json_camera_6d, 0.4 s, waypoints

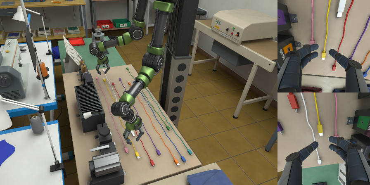R -300 -168 1773, -12 77 63, -94 11 -32, 27, tips 0 -23 145, 12 21 147, -12 21 147. L -29 264 1181, -3 86 51, 93 -16 32, 27, tips 0 23 145, 12 -22 146, -12 -22 146. Base. Camera 1768, 4 -82 -58
{"right": {"position": [-0.300, -0.168, 1.773], "rotation": [0.310, 0.629, -0.713, -0.943, 0.106, -0.316], "gripper": 0.027, "thumb": [0.000, -0.023, 0.145], "index": [0.012, 0.021, 0.147], "middle": [-0.012, 0.021, 0.147]}, "left": {"position": [-0.029, 0.264, 1.181], "rotation": [-0.356, -0.482, 0.801, 0.934, -0.156, 0.321], "gripper": 0.027, "thumb": [0.000, 0.023, 0.145], "index": [0.012, -0.022, 0.146], "middle": [-0.012, -0.022, 0.146]}, "base": [0.000, 0.000, 0.000]}

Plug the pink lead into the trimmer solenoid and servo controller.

{"right": {"position": [-0.350, -0.158, 1.760], "rotation": [0.313, 0.622, -0.718, -0.946, 0.133, -0.297], "gripper": 0.028, "thumb": [0.000, -0.023, 0.146], "index": [0.012, 0.022, 0.147], "middle": [-0.012, 0.022, 0.147]}, "left": {"position": [-0.074, 0.274, 1.171], "rotation": [-0.356, -0.484, 0.800, 0.934, -0.155, 0.322], "gripper": 0.028, "thumb": [0.000, 0.023, 0.145], "index": [0.012, -0.022, 0.147], "middle": [-0.012, -0.022, 0.147]}, "base": [0.000, 0.000, 0.000]}
